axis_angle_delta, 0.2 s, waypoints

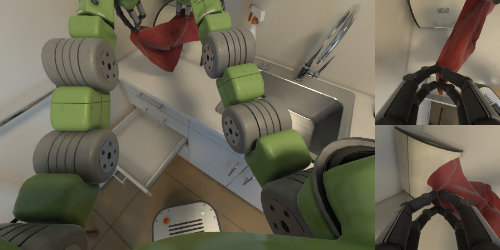R 841 -128 1201, 62 -1 -79, -74 32 -59, 0, tips 18 -7 147, 18 8 148, -18 4 147, -18 -5 147. L 754 70 1203, 39 -6 -92, -62 -76 -21, 0, tips 18 3 147, 18 -5 148, -18 -6 147, -18 8 147. Camera 105 -12 1475, 53 -10 -84, -17 -98 0

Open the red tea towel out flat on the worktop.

right position: 4.1 3.0 1.7; rotation: -0.67 -0.55 0.50 25.8; thumb: 0.0 3.4 -2.4; index: 0.0 -4.7 -3.9; middle: 0.0 -4.6 -4.0; ring: 0.0 4.6 -3.9
left position: 0.3 0.6 2.3; rotation: 0.24 -0.77 -0.59 1.2; gripper: 0.0; thumb: 0.0 -3.4 -2.5; index: 0.0 4.8 -4.2; middle: 0.0 4.6 -3.8; ring: 0.0 -4.6 -3.7
